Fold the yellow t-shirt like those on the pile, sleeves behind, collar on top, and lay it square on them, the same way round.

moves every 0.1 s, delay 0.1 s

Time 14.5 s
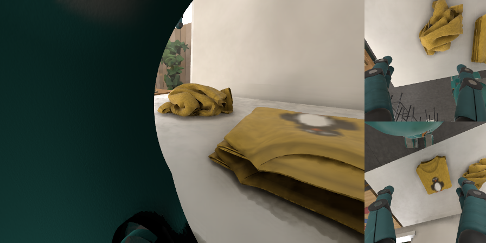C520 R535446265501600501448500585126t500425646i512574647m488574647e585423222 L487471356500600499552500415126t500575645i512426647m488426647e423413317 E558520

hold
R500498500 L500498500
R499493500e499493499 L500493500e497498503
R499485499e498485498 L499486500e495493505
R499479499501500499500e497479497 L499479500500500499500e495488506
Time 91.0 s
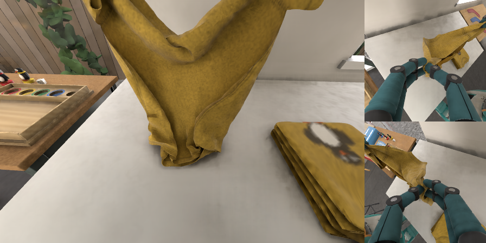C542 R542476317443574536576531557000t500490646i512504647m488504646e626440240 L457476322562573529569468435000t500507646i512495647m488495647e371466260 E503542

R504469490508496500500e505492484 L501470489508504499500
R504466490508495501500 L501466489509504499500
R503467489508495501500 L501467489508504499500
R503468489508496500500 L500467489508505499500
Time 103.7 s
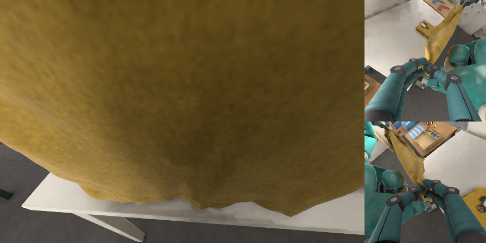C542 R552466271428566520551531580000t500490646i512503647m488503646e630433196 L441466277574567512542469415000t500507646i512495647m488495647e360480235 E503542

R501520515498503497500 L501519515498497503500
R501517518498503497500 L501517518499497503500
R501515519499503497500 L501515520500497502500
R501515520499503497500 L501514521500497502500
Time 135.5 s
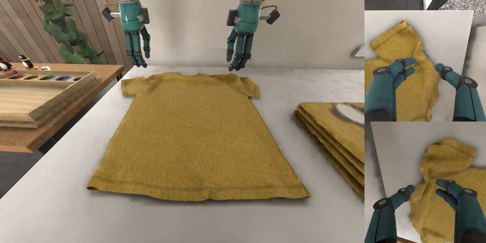C542 R539531362501598520509520402042t500470646i512529647m488529646e582462291 L466532366501598522520478596041t500530645i512471646m488471647e416478297 E503542

R498473489498486497500 L494477498502514504500
R496473487498486497500 L495478498501514503500
R496475486498487498500 L494480499501513503500
R496476485499488498500 L494482499501512503500
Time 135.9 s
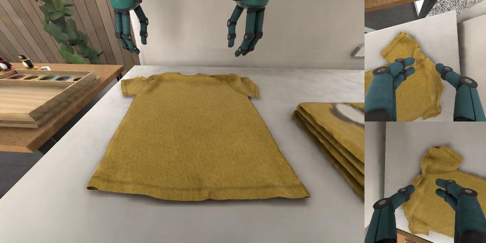C542 R537517356501598518532517407042t500470646i512529647m488529646e586453289 L464520366501597525542477588042t500530645i512471646m488471647e412471297 E503542

R496481488499490498500 L495486499501510502500
R497486491499492499500 L496490500501507502500
R499494495499496499500 L497495500501504501500
hold
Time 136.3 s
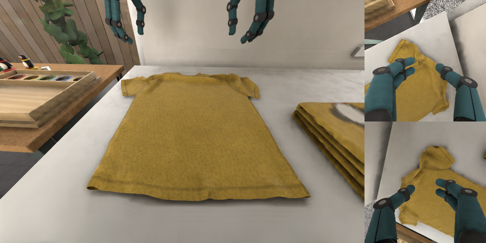C542 R536510351501598518545515412042t500470646i512529647m488529646e588450288 L461515366501596526554477581042t500530645i512471646m488471647e409469296 E503542

hold
hold
B499500500
B490500500
L500500500 B477499499
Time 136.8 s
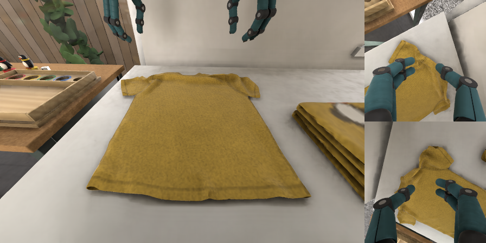C542 R536510351502599517545515412042t500470646i512529647m488529646e588450287 L461515365501596526555477580042t500530645i512471646m488471647e409469295 E503542

B466498499
R500496495 B465498499
B476499500
hold
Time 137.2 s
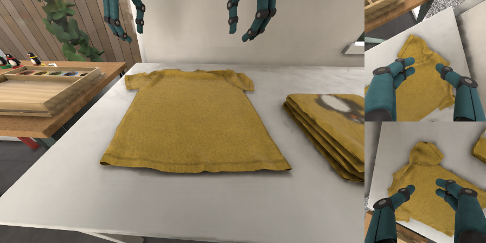C542 R536509351502598518545515412042t500470646i512529647m488529646e588450288 L461514366501596527555477580042t500530645i512471646m488471647e409469297 E503542

hold
hold
hold
hold
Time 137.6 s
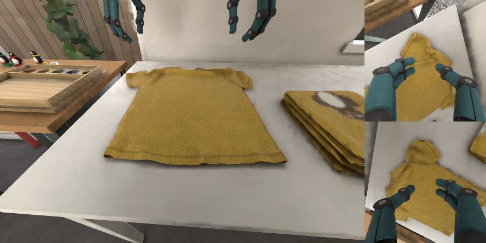C542 R536510351502599517545514412042t500470646i512529647m488529646e588449288 L461515365501596526555477581042t500530645i512471646m488471647e409468296 E503542

hold
hold
hold
hold
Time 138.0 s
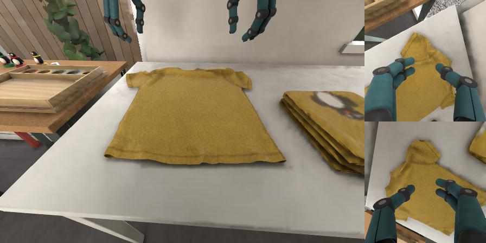C542 R536510351502599517545515412042t500470646i512529647m488529646e588450288 L461515365501596526555477580042t500530645i512471646m488471647e409469296 E503542

hold
R494502495500497500500 L499501501500502501500
R487504489499494500500 L497503502499503501500
R480506482499492500500 L496504502499505502500
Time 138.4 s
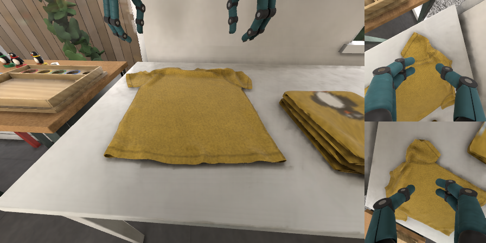C542 R535510350501598517546515413042t500470646i512529647m488529646e588450288 L461515366501596527556477580042t500530645i512471646m488471647e409469296 E503542

R475506477499489501500 L495505503499507502500
R473508474498488501500 L495506503499507502500
R473508475498488500500 L494506503499507502500
R472508475498488500500 L494507504499507503500
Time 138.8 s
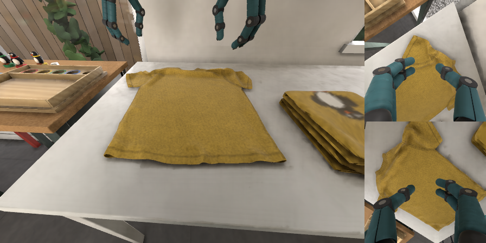C542 R523513340498599515561513422042t500470646i512529647m488529646e586451289 L459517367501597525564481574042t500530645i512471646m488471647e409469296 E503542

R472508475498487501500 L494507504499507503500
R472509475498487501500 L495507503499507503500
R472509476498488501500 L494507503499507503500
R472509476498488501500 L494507503499508502500
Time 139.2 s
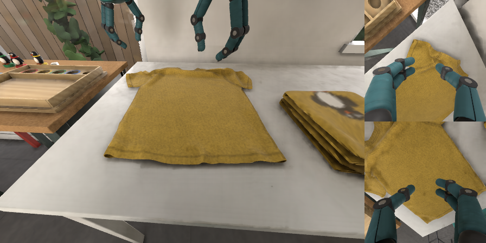C542 R511517329495599512574512434042t500470646i512529647m488529646e581453291 L456520368499597523573485567042t500530645i512471646m488471647e410469297 E503542

R472509476499488501500 L494507503499507502500
R472509476499488500500 L494508503499507503500
R472510475498488500500 L495508503499507503500
R472510476498488500500 L494508503498507502500
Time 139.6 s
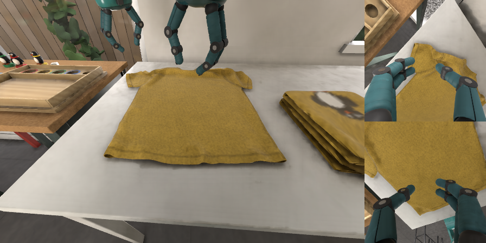C542 R499521318493599509585511448042t500470646i512529647m488529646e574456293 L454524370498598522580489559042t500530645i512471646m488471647e411470297 E503542

R472510476498488499500 L494509502498508502500
R471509476499489498500 L494509502499508502500
R471509476499489498500 L495509503499507502500
R471510477498489498500 L494510503498507502500
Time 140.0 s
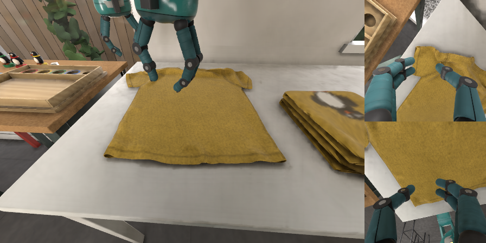C542 R486525308493600506593508464042t500470646i512529647m488529646e563459295 L451527371497598520587492549042t500530645i512471646m488471647e412471297 E503542

R471511477498490498500 L495510503498508502500
R471511477499490498500 L494510503498508502500
R471511477499489498500 L494510502498507502500
R471511477499489498500 L494511502499507502500
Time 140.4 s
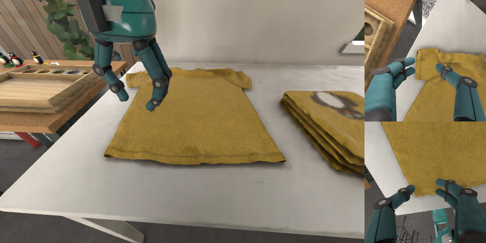C542 R474530297496600502598504479042t500470646i512529647m488529646e548462295 L449532372497599517592497539042t500530645i512471646m488471647e413472297 E503542

R472510477499490498500 L495511503499507502500
R478508482499492498500 L495509502499506502500
R484506487499494499500 L497506501499504501500
R492504493 L498503501
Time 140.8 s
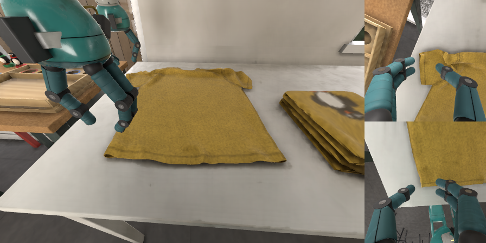C542 R463534289500600500600500492042t500470646i512529647m488529646e537464293 L447536373495599515595500530042t500530645i512471646m488471647e415474297 E503542

R498502498500499500500 L500501501500501500500
R500500500
hold
R500500500
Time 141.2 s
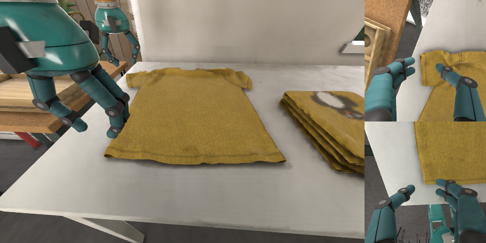C542 R462535288500600500600500494042t500470646i512529647m488529646e536464293 L446537373496599515596500529042t500530645i512471646m488471647e415474297 E503542

R501503502 L501502500
R501506503 L502505500
R502509504 L503509500
R502512504 L504511500
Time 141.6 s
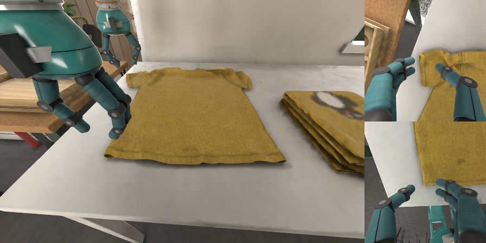C542 R462537289500600500600500494042t500470646i512529647m488529646e536466293 L447539373496599515596500529042t500530645i512471646m488471647e416475297 E503542

R501513503500499500500 L504513499
R500513502 L503514499
R500514501 L501514500
R500514501 L500513500
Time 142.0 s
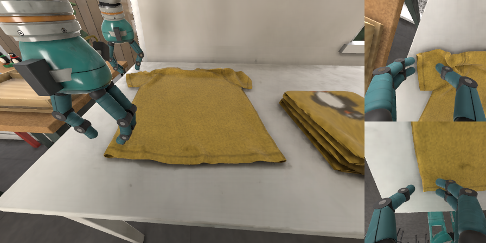C542 R463543290500600500600500495042t500470646i512529647m488529646e536469292 L448545373496599515596500529042t500530645i512471646m488471647e417477297 E503542

R500511500 L500510500
R500507500 L501507501
R500504500 L501504500
hold
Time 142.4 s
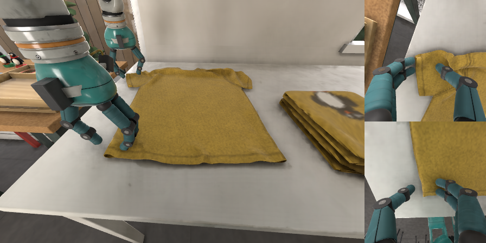C542 R463546290500600500600500495042t500470646i512529647m488529646e536471292 L449548373496599515596500529042t500530645i512471646m488471647e418479297 E503542

L499500500
hold
hold
R501501500 L500501500
hold
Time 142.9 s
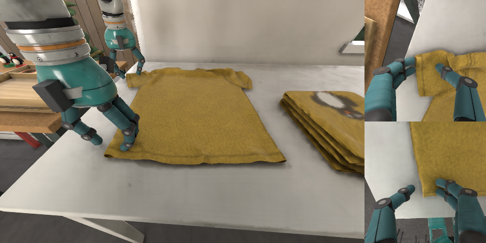C542 R463547290500600500600500495042t500470646i512529647m488529646e536471292 L449548373496599515596500529042t500530645i512471646m488471647e418479297 E503542

R500502500 L500502500
R500502500
R500503500 L500501500
L500501500
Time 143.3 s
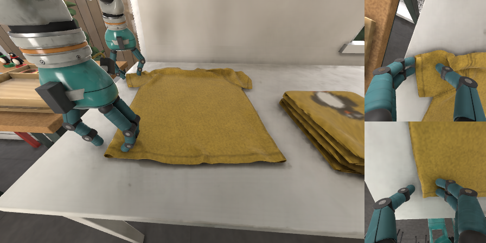C542 R463547290500600500600500495042t500470646i512529647m488529646e536472292 L449549373496599515596500529042t500530645i512471646m488471647e419479297 E503542

R500502500 L500502501
R500502500
hold
R500502500 L500501500
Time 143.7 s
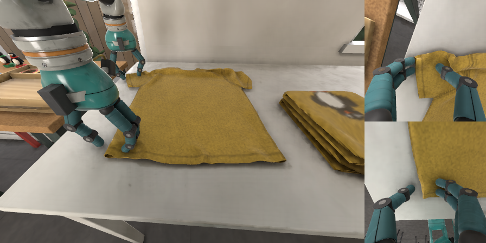C542 R463548290500600500600500495042t500470646i512529646m488529646e536472292 L448549373496599515596500529042t500530645i512471646m488471647e419479297 E503542

Rm500500501
Rt500505500i500496501m500497501 L500501500t500496500i500504500m500504500
Rm500496501 Lt500495500m500505500
R499502500500500500500t500505500i500495500m500495500 L500501500i500504500m500505500
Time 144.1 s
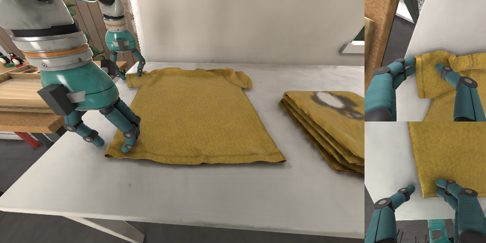C542 R463548290500600500600500495041t500471646i512529646m488529647e536472292 L449549373496599515596500529041t500529645i512471646m488472647e419480297 E503542

R499502500t500505500i500494500m500494500 Lt500495500i500504500m500505500
Rt500505500i500494500m500494500 L500502501t500495500i500504500m500505500
Rt500505500i500495500m500495500 Lt500495500i500504500m500505500
Rt500505500i500495500m500495500 Lt500495500i500504500m500505500
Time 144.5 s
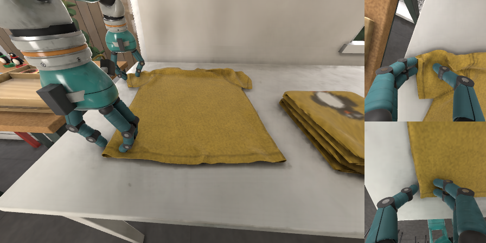C542 R463548290501600500600499495027t500478646i512523647m488523647e535472292 L448550373496599515596500529028t500522645i512477646m488478647e419480297 E503542

Rt500505500i500495500m500495500 Lt500495500i500504500m500505500
Rt500505500i500495500m500495500 L500502500t500495500i500504500m500505500
Rt500505500i500495500m500495500 L500502500500500500500t500495500i500504500m500505500
R500501500t500505500i500495500m500495500 Lt500495500i500504500m500505500
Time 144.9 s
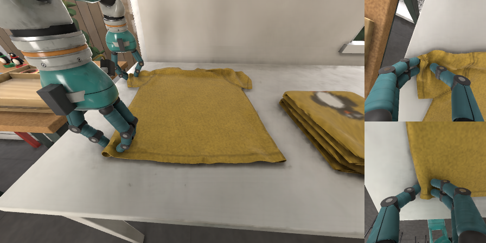C542 R463548290501600500600499495017t500484646i512518647m488517646e535472292 L448550373495599515596500529018t500517645i512481646m488482647e419480297 E503542

Rt500505500i500495500m500495500 Lt500495500i500504500m500505500
Rt500505500i500495500m500495500 Lt500495500i500504500m500505500
R499502500t500505500i500495500m500495500 Lt500495500i500504500m500505500
Rt500505500i500495500m500495500 Lt500495500i500505500m500505500
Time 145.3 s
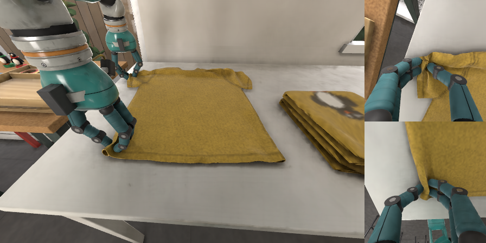C542 R463548290500600500600500495006t500490646i512513647m488512646e535472292 L448550373495599515596500529008t500511646i512486646m488486647e419480297 E503542

Rt500505500i500495500m500495500 Lt500495500i500505500m500505500
Rt500506500i500495500m500495500 Lt500495500i500505500m500505500
Rt500507499i500494500m500495500 Lt500494500i500505500m500505500
R500502501t500503499i500499500m500494500 Lt500494500i500505500m500506500
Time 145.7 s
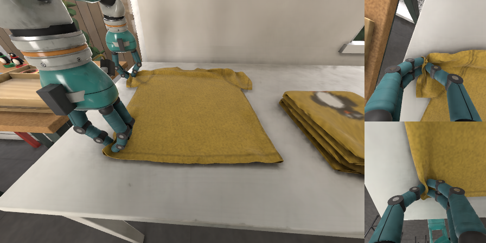C542 R463548290500600500600500495000t500492647i512510647m488509647e535472292 L448550373495599515596500529000t500507646i512490647m488490647e419480297 E503542

R500502501t500508496i500495498m500495498 Li500506499m500506499
Rt500518490i500487494m500487494 Lt500497498i500507499m500507499
Rt500527484i500480490m500481490 Li500508499m500508499
R499501500t500529482i500478489m500479489 Li500503499
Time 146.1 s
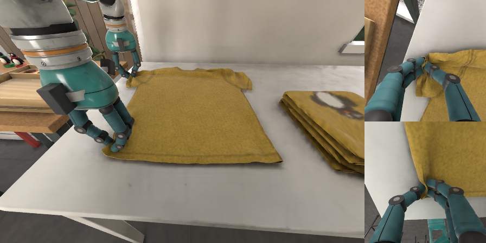C542 R463548290500600500600500495000t500493647i512509647m488508647e535472292 L448549373495599515596500529000t500507647i512492648m488492648e419480298 E503542

Rt500528483 Lt500495498i500504498m500503498
R500502500i500480490 L501502500t500485493i500510495m500509495
R500502501 Lt500476487i500517491m500516491
Lt500471482i500522488m500522488
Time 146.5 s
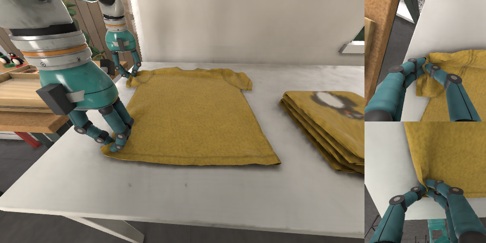C542 R463548290500600500600500495000t500495646i512508646m488507646e535472292 L449549373495599515596500529000t500507647i512493647m488493647e419480297 E503542

Lm500522489
Lt500474485i500520490m500520490
L500502501t500480489i500515493m500515493
R500502500 Lt500485493i500511495m500511495
L500502500t500484492i500512495m500512495
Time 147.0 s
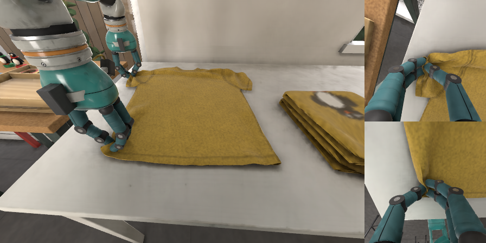C542 R463548290500600500600500495000t500495646i512508646m488507646e535472292 L449550373496599515596500529000t500506646i512493647m488493647e420480297 E503542

Lt500481491i500515494m500514494
Lt500479488i500517492m500516492
Lt500476487i500518491m500518492
Lt500474485i500520490m500520490
Lt500472483i500522489m500521489
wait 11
R500500500500500501500 L500497500500501500500
R501497500500501502500 L501491500500502501500
R502494500500501503500 L503483500501504501500
R502491500500500504500 L505477500501505501500t500478487i500518491m500517491
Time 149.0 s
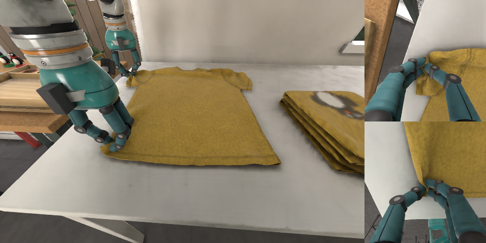C542 R463547290498600500600502494000t500495646i512508646m488507646e538471292 L449547373495599516596501527000t500506646i512493647m488493647e418478297 E503542

R503490500500500505500 L508476499501505501500t500483491i500513494m500513494
R504490500500500505500 L511478499501505501500t500485493i500512495m500511495
R506491500500500504500 L513480499501505501500
R506491500500500504500 L516480499502505500500
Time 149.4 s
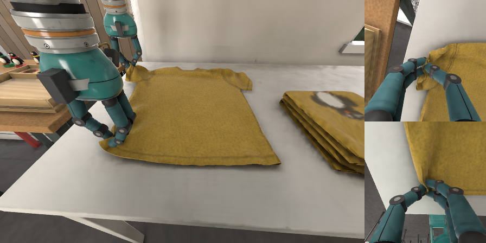C542 R464542290491600500599509495000t500495646i512508646m488507646e544470294 L453537373495598518598502519000t500506647i512493647m488493647e417473298 E503542

R507492500500500504500 L518483499501505500500i500512495
R507493499500500504500 L519484499501505501500
R508494499500500504500 L520486499501505501500
R508494500500500503500 L521487499501505501500
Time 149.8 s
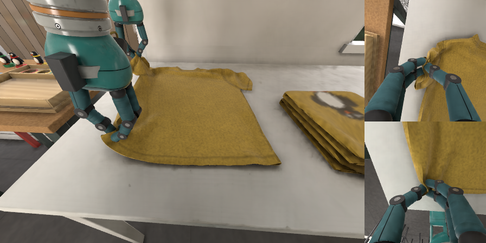C542 R467539290485599501599515494000t500495646i512508646m488507646e550469295 L461529372496598521599502512000t500506647i512493648m488493647e420470299 E503542

R508494500500500503500 L523489499501505500500
R509495499500500504500 L523491499502505500500
R510497500500500504500 L523493499502504501500
R509497500500500504500 L525494499501504501500
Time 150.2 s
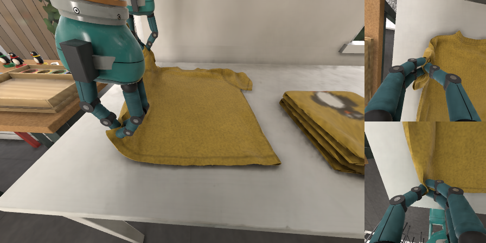C542 R471537289480598501598520495000t500495646i512508646m488507646e558468295 L470525372497597523600502505000t500506647i512493648m488493647e426468301 E503542

R509497499500500503500 L525496499501504501500
R510498499500500503500 L525498499502505501500
R510500500500500504500 L524500499502505500500
R509500500500500504500 L525501499501505500500
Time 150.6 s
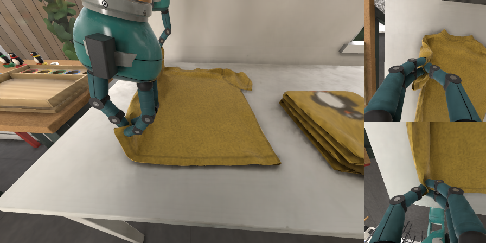C542 R475535289475597501597525495000t500495646i512508646m488507646e565469294 L481523371497597525600504498000t500506647i512493648m488493647e433467302 E503542

R509500500500500504500 L525503499501504501500
R510501499500500504500 L525505499502504501500
R510502499500500504500 L524507499502505501500
R509503500500500504500 L523508499502505501500
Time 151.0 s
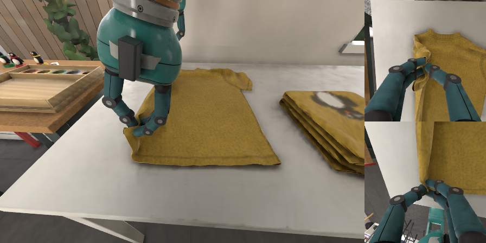C542 R479536289469595502595531495000t500495646i512508646m488506646e572470293 L492525371498596528600505491000t500506647i512493648m488493647e441467302 E503542

R508504500500500504500 L522511499502505501500
R508505500500500504500 L521514499501505500500
R508506499500500504500 L520515500501505500500
R508507499500500504500 L518517500502505501500
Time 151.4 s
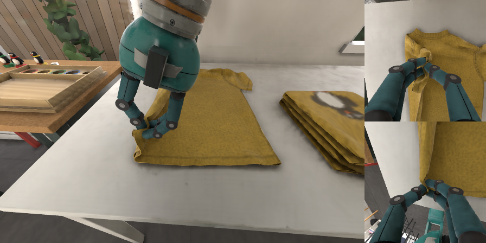C542 R482537289463593502593537494000t500495646i512508646m488506646e579473291 L501530370499596530599506484000t500506647i512493648m488493647e449470301 E503542

R507508500500500504500 L515519500502506501500
R505509500500500504500 L512522499502506501500
R504510500501500504500 L510523499502505501500
R503510499501500505500 L507524500502505501500
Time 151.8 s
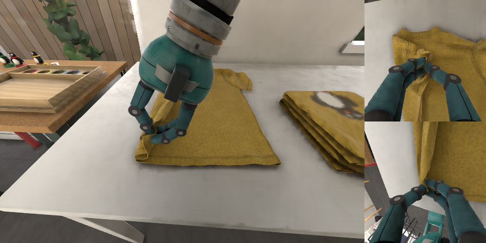C542 R485541289458591502590542495000t500495646i512508646m488506646e584477288 L508538370500595532597508476000t500506647i512493648m488493647e455474299 E503542

R502508500500500504500 L504519500502505500500
R501506500 L502514500501503500500
R500503500500500501500 L500508500
L501503500500501500500
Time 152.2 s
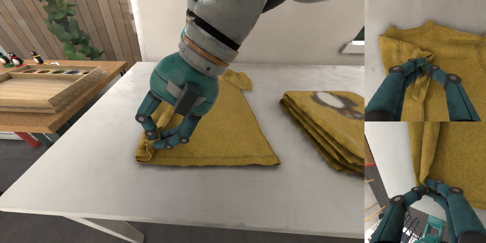C542 R486544289454589502588546495000t500495646i512508646m488506646e587480286 L509546370501594534595509471000t500506647i512493648m488493647e457477298 E503542

hold
R500500500
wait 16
Rt500526484m500482491 Lt500486493i500511495
Rt500515490i500489494m500490494 Lt500493495i500505496m500505497
Rt500497497i500502499m500504499 Lt500506498i500494498m500494499
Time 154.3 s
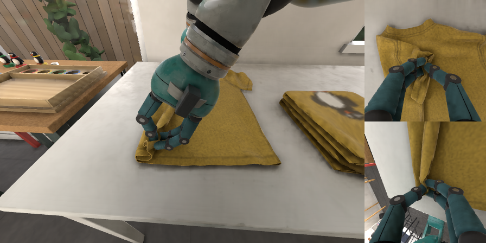C542 R486544289453588502588547495000t500495646i512508646m488507646e587480286 L509546370502594534595509470000t500506647i512493648m488493647e457477298 E503542

Rt500485499i500511500m500512500 Lt500514499i500488499m500488499
Rt500483500i500512501m500514501 Lt500516500i500487500m500487500
Rt500485501i500511501m500512501
Rt500494501i500505501m500506501 Lt500505500i500496500
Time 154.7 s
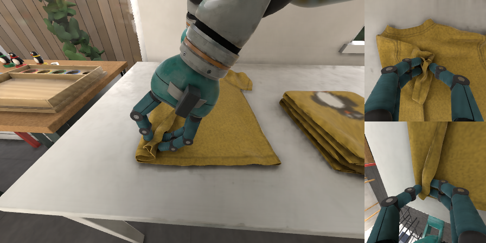C542 R486544289453588502588547495022t500480645i512519647m488519646e587480286 L509546370502594534595509470022t500521645i512481646m488481646e457477298 E503542

Rm500501500 Li500499500m500499500
Rt500501500 Lt500499500
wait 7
R501500500 L501500500
R504500500500500499500 L504500500500500499500
R509500499500500498500 L509500500501500498500
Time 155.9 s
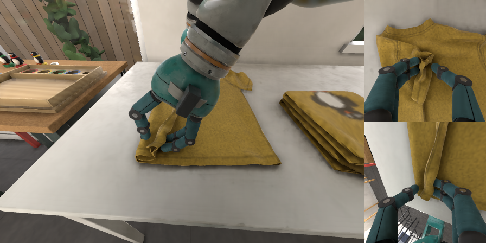C542 R486544289454589502588546495025t500479645i512520647m488520646e587479286 L510546370502594534595509470024t500521645i512480646m488480646e457477298 E503542

R514499499500500497500 L514499500502500497500
R517497499500500495500e508488499 L518498499502500496500
R518496500500500495500e507486500 L517496497502500496500
R518494500500500495500 L515493495501499495500
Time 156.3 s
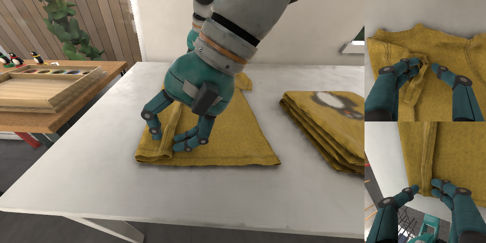C542 R492543288458591503591542495025t500479645i512520647m488520646e590477286 L516545370506593536595505470024t500521645i512480646m488480646e460478297 E503542

R516492500499500495500 L513491494500498495500
R515488501500500495500 L511486496500498496500
R515489502500500496500 L506487496499497496500
R516489502500500496500 L502487497499497497500
